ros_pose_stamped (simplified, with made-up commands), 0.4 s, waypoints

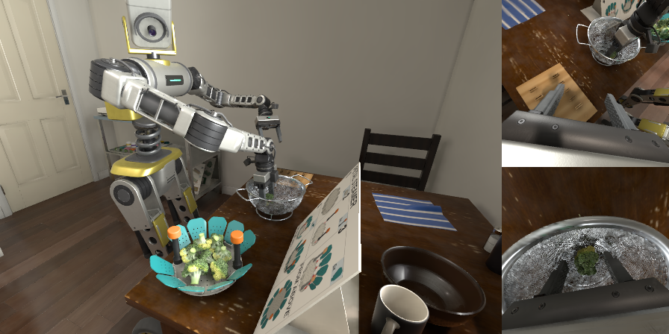R 447 8 48, 10 6 -99, 26 96 8, 66. L 420 277 203, 31 -57 -76, -87 -49 0, 76. Base. Camera 548 -780 484, -19 91 -37, 98 21 1
right_pose: {position: {x: 0.4472, y: 0.0080, z: 0.0482}, orientation: {x: 0.131, y: 0.990, z: 0.036, w: 0.048}}
right_gripper: {position: 0.0662}
left_pose: {position: {x: 0.4203, y: 0.2767, z: 0.2028}, orientation: {x: 0.809, y: -0.476, z: 0.296, w: 0.175}}
left_gripper: {position: 0.0758}
base: {forward: 0.0000, left: 0.0000, turn_left: 0.000}

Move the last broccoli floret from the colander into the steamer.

right_pose: {position: {x: 0.4492, y: 0.0084, z: 0.0402}, orientation: {x: 0.132, y: 0.989, z: 0.037, w: 0.049}}
right_gripper: {position: 0.0592}
left_pose: {position: {x: 0.4208, y: 0.2763, z: 0.2028}, orientation: {x: 0.807, y: -0.479, z: 0.296, w: 0.177}}
